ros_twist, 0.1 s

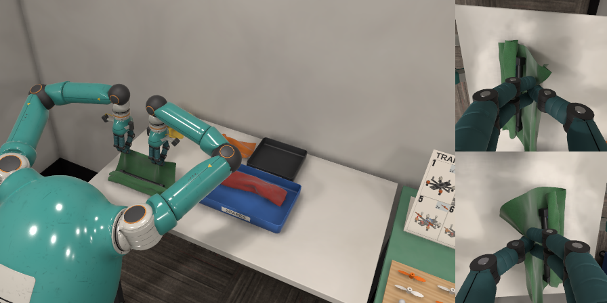R 456 -74 126, 0 -1 -100, -100 5 0, 0, tips 0 -5 146, 12 3 146, -12 5 147. L 454 73 127, 0 0 -100, 100 0 0, 0, tips 0 5 145, 12 -3 146, -12 -4 146. Base. Camera -546 -745 1163, 71 29 -64, 42 -91 5

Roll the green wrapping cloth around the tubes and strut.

right_twist: {linear: {x: -0.035, y: -0.005, z: -0.001}, angular: {x: 0.00, y: 0.00, z: 0.00}}
right_gripper: {position: 0.000}
right_thumb: {thumb_x: 0.000, thumb_y: 0.000, thumb_z: 0.000}
right_index: {index_x: 0.000, index_y: 0.000, index_z: 0.000}
right_middle: {middle_x: 0.000, middle_y: 0.000, middle_z: 0.000}
left_twist: {linear: {x: -0.028, y: 0.002, z: 0.000}, angular: {x: 0.00, y: 0.00, z: 0.00}}
left_gripper: {position: 0.000}
left_thumb: {thumb_x: 0.000, thumb_y: 0.000, thumb_z: 0.000}
left_index: {index_x: 0.000, index_y: 0.000, index_z: 0.000}
left_middle: {middle_x: 0.000, middle_y: 0.000, middle_z: 0.000}
cmd_vel: {linear: {x: 0.000, y: 0.000}, angular: {z: 0.00}}
